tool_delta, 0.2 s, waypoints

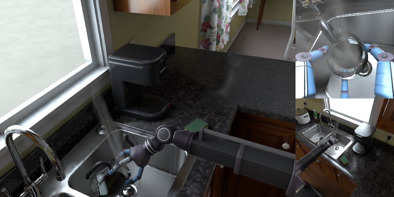R -159 789 703, -78 61 -12, 41 65 63, 92, tips 0 -50 146, 50 29 147, -47 27 147. Camera 1705, -3 55 84, 100 6 0

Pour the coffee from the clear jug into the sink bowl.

R510486480513507503485t500530492i452472484m545478484
